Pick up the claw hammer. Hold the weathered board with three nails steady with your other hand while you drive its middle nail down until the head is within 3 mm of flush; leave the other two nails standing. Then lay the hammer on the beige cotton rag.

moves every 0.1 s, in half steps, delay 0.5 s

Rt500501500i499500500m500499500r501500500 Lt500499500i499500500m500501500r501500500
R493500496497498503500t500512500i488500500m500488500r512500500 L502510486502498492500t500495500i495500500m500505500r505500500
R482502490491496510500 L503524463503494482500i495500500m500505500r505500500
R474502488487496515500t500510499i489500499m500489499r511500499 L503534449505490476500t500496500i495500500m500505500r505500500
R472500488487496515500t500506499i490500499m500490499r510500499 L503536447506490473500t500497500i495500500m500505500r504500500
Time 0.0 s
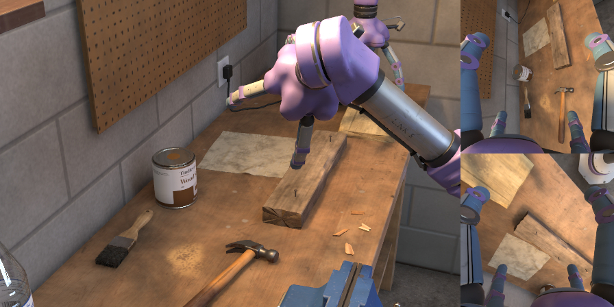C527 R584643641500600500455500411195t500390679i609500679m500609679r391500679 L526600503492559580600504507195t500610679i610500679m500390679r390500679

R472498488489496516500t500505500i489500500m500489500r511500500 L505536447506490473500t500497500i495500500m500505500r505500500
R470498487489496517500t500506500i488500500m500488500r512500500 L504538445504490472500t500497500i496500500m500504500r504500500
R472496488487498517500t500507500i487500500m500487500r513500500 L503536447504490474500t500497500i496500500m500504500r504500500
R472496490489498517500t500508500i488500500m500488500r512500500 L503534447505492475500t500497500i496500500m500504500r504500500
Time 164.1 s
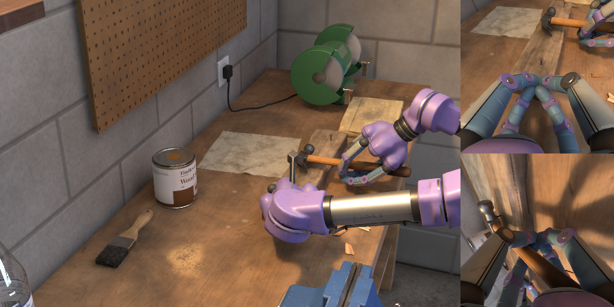C527 R568685588434573520519541411003t500489677i507499674m502511678r493502675 L530682548508547588574438526006t500516679i513504678m507490673r496502669

hold
hold
hold
hold
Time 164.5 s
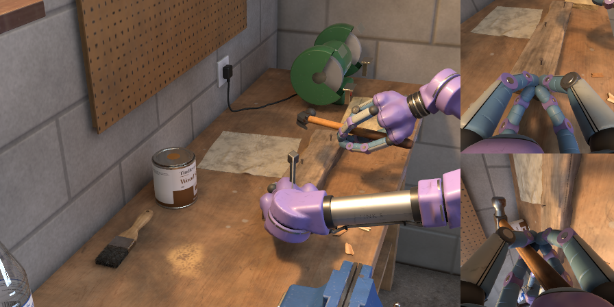C527 R566660589421554528509555417003t500488677i507499674m502512678r492503675 L530682548508547588574438526006t500516679i513504678m506490673r496502669

Li497498498
hold
hold
hold
hold
hold
hold
hold
hold
Li497499499
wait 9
Rr526497481
hold
hold
hold
hold
R465444519507500511500
R431388536511500518500
R418362545512500522500
R432390538509500519500 Lm493493504
R485512510500500500500
R542648479488500478500
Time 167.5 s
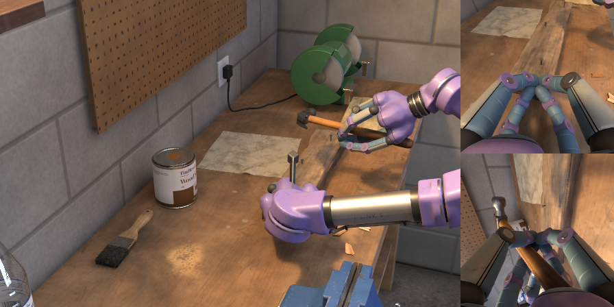C527 R565659589421554528508555417003t500489677i507500674m502512678r492503675 L530682548508547588574438526006t500516679i513504678m506490673r495502669

R576736460475500457500
R589776453463500435500
R560684468473500450500
R487452509509500513500
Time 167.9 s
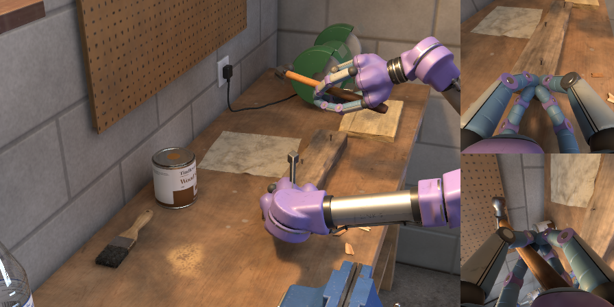C527 R551635597415543531502561420003t500488677i507499674m502512678r492503675 L530682548508547588574438526006t500516679i513504678m507490673r496502669

R430278538533500558500
R415234546533500558500
R426272539525500543500r526497481
R480436511508500515500
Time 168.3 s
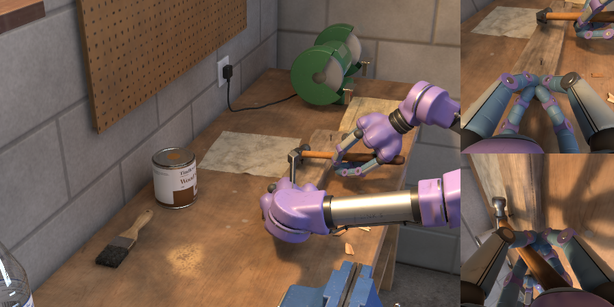C527 R566686589437575519520539410003t500489677i507499674m502511678r493502675 L530682548508547588574438526006t500516679i513504678m506490673r496502669

R542616479492500485500
R578734461477500458500
R589778453461500434500
R559688470471500450500
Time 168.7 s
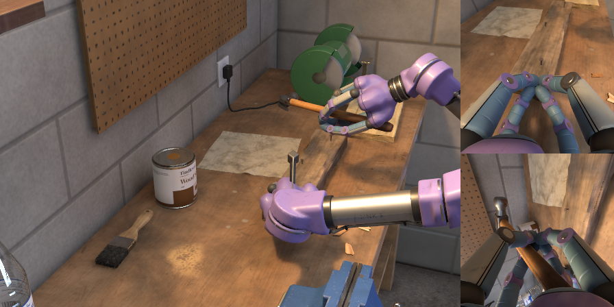C527 R553644596418548529505558419004t500488677i507499674m502512678r492503675 L530682548508547588574438526006t500516679i513504678m506490673r496502669

R486452511508500515500
R431276536533500558500
R416234544535500558500m498469477 Li497498498
R426274539527500543500
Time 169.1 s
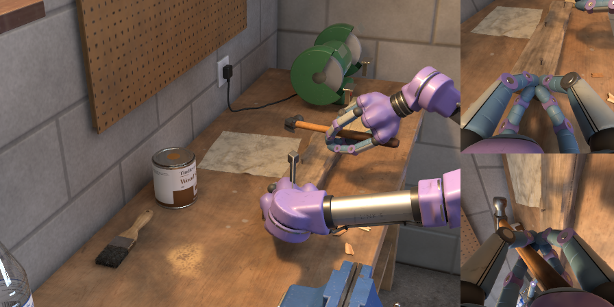C527 R562671591428565524515548413003t500488677i507499674m502511678r492502675 L530682548508547588574438526006t500516679i513504678m506490673r495502669

R480436513509500513500
R541618481490500485500
R576736460475502459500i478501484
R589782453461502434500
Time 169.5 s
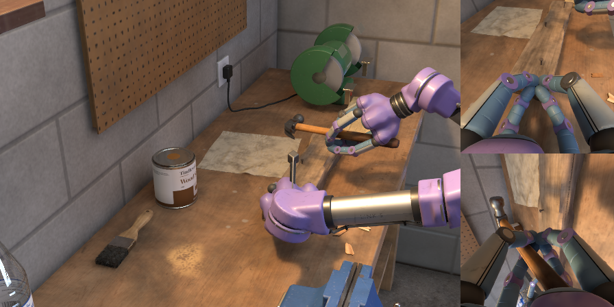C527 R559664593424560525512551415004t500488677i507499674m502512678r492503675 L530682548508547588574438526006t500516679i513504678m506490673r495502669

R560686468473500450500t500519487
R487450509511498514500
R430276538533498558500
R415234546533500558500
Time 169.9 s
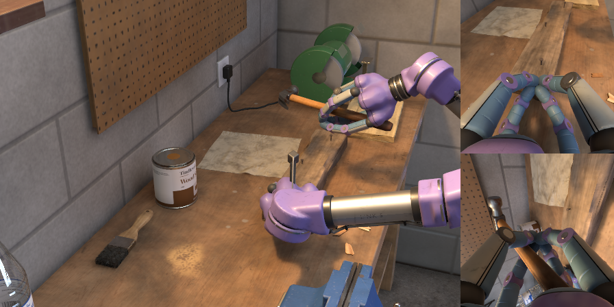C527 R555649595419551529507557418003t500489677i507499674m502511678r493502675 L530682548508547588574438526006t500516679i513504678m506490673r495502669

R428272539525502543500
R480434511508502515500
R541616481492500485500
R576736462477500458500r525498481 Li498499499
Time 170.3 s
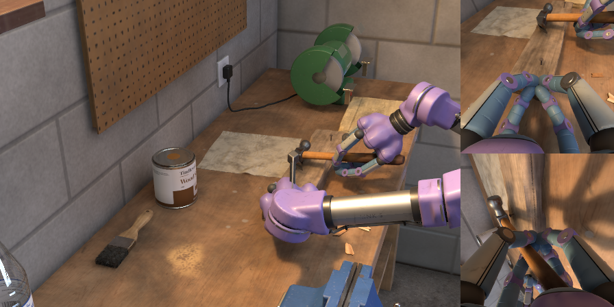C527 R562673591428565523515547413004t500489677i507500674m502512678r492503675 L530682548508547588574438526006t500516679i513504678m506490673r495502669

R588778451462500432500
R560686468471500450500
R486450511508500515500
R430276538533500558500
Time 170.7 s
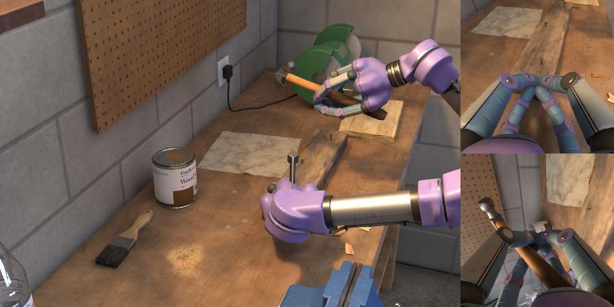C527 R553643596417547530504558419004t500488677i507499674m502512678r492503675 L530682548508547588574438526006t500516679i513504678m506490673r495502669

R414234543535500558500r526496481
R426272539527500543500
R480434513508500515500i477500483
R541618481490500485500
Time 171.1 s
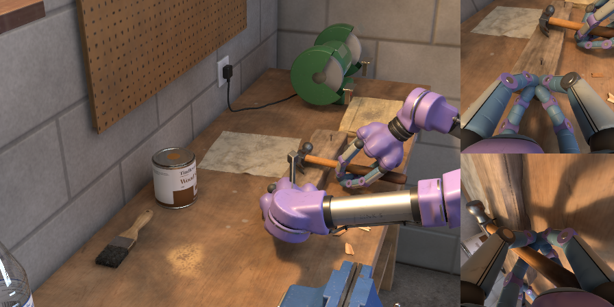C527 R566686589437575519519539410003t500489677i507499674m503512678r493502675 L530682548508547588574438526006t500516679i513504678m506490673r495502669

R578736461477500458500t500520487
R589778451464500433500
R572696461470500447500
R527480485502500507500
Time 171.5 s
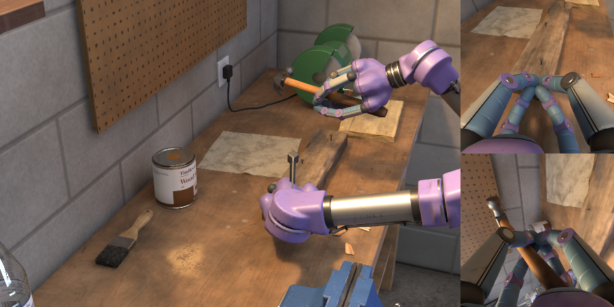C527 R550636597415543531502560420004t500488677i507499674m502512678r492503675 L530682548508547588574438526006t500516679i513504678m506490673r495502669

R493318502528500552500t500519487i478501484r525498482
R488338507527500543500
R494432507513500520500m497470478
Rr525497482
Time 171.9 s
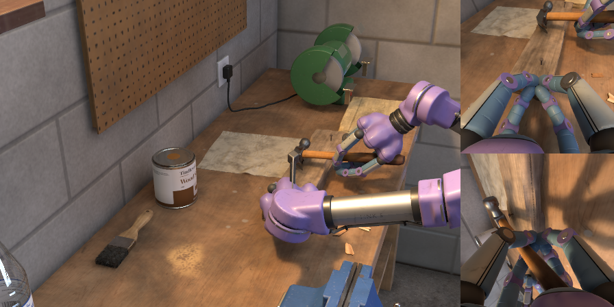C527 R567686589437576519520539410003t500488677i507499674m502511678r493502675 L530682548508547588574438526006t500516679i513504678m506490673r495502669

R499498502t500519488i479500485
hold
hold
Rr524496483 Lm493494504
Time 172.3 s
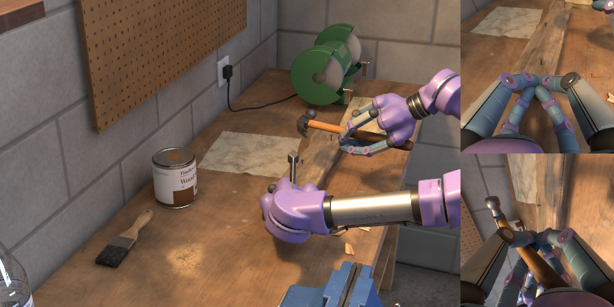C527 R567661588422557527510553416004t500489677i507500674m502512678r492503675 L530682548508547588574438526006t500516679i513504678m506490673r495502669

Rt500518488m498471479
Ri480500486
Rm498472480r523496484
hold
Lr489497507
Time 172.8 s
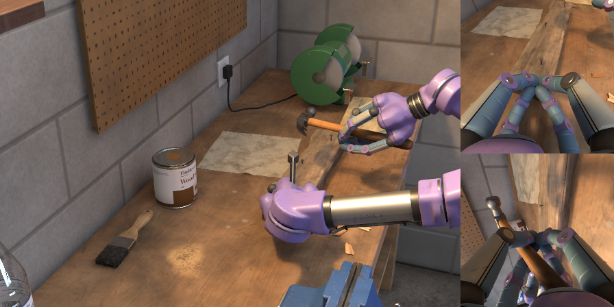C527 R566661589422556527509554416004t500488677i507499674m502512678r492503675 L530682548508547588574438526006t500516679i513504678m506490673r495502670

hold
hold
hold
hold
hold
hold
hold
hold
hold
hold
hold
Rr523495484
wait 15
R455424524509500513500
R412350549515500525500
R402332556517500528500t500517489r523494484
R467472521504500507500
R536630484491500483500
R578736461477500458500t500518488
R589778451462500432500
R560688468471500450500i480501486
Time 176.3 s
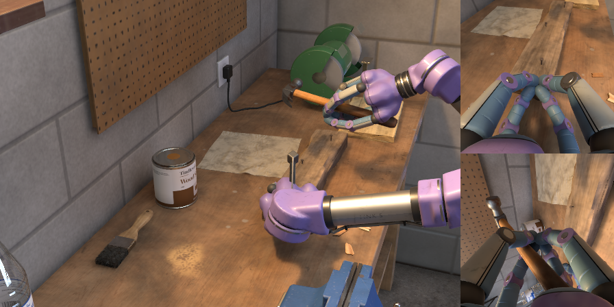C527 R554641595416546530504559419004t500488677i507499674m502512678r492503675 L530682548508547588574438526006t500516679i513505678m506490673r495502670

R485452510508500515500
R430276540535500558500r523498484
R415232546535500558500
R428272539525500543500r524496483
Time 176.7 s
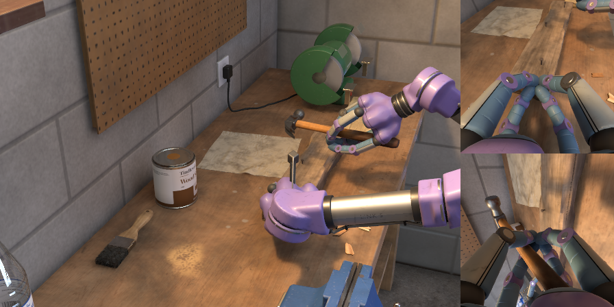C527 R562671591428565524514548413004t500488677i507499674m502512678r492502675 L530682548508547588574438526006t500516679i513504678m506490673r495502670

R480436511508500515500
R540616478492500485500
R578734461477502458500
R589780453462502432500r523498484
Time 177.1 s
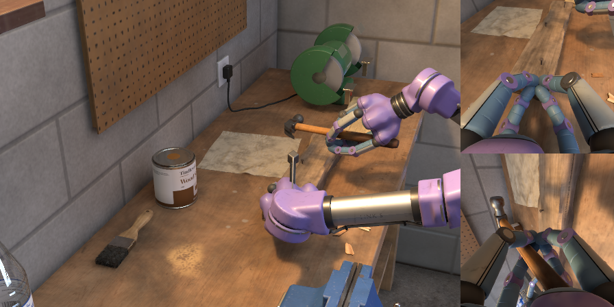C527 R557657594421555527509554417004t500488677i507499674m502512678r492503675 L530682548508547588574438526006t500516679i513504678m506490673r495502670

R560688468471500450500
R487450509508498515500
R430274538532498560500
R414232545533500558500r524496483
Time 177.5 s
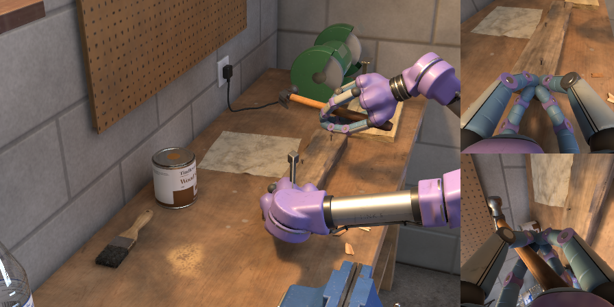C527 R557656594421554528509555417004t500488677i507499674m503512678r492502675 L530682548508547588574438526006t500516679i513504678m506490673r495502670

R426274539525502543500
R480436511509500513500
R541618481492500485500
R578736463477500458500
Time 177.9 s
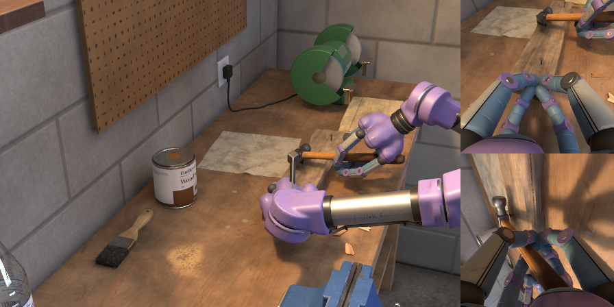C527 R565680590432570521517544412004t500488677i507500674m503512678r492504675 L530682548508547588574438526006t500516679i513504678m506490673r495502670

R589784451461500434500
R560688468471500450500
R486450511508500515500
R430274540535500558500
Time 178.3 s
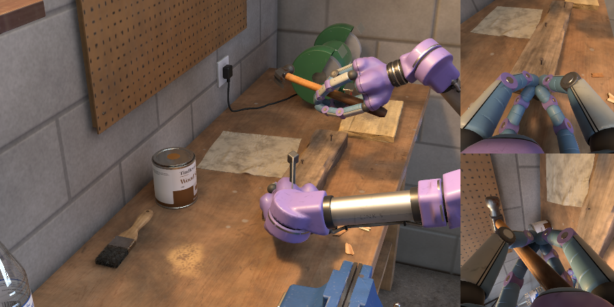C527 R553643596417548529505559419004t500488677i507499674m503512678r492503675 L530682548508547588574438526006t500516679i513504678m506490673r495502670

R415234546535500558500
R426272539525500543500
R480434513508502515500
R541616481492502485500
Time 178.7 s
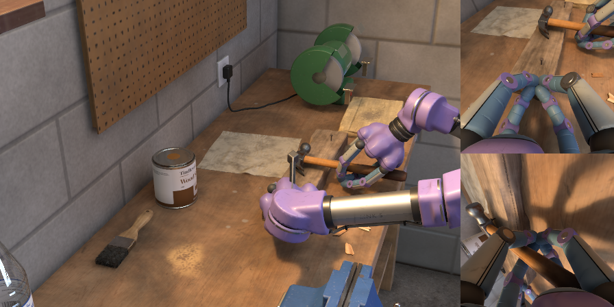C527 R567686589437575519520539410004t500488677i507499674m503512678r493502675 L530682548508547588574438526006t500516679i513504678m506490673r495502670

R576734460477500458500
R589778451461500434500
R560688468471500450500
R485452508509500513500
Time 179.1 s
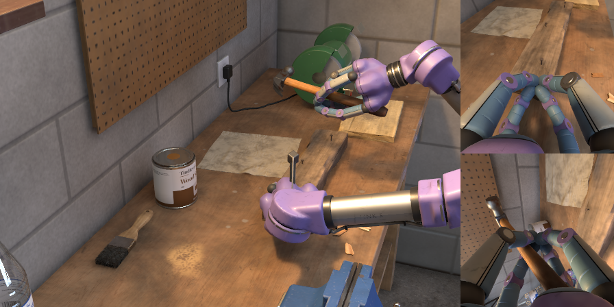C527 R551639597416545530504560420004t500488677i507500674m503512678r492504675 L530682548508547588574438526006t500516679i513504678m506490673r495502670

R428276537533500558500
R415234546532500560500
R427272541527500543500
R480436511509500513500
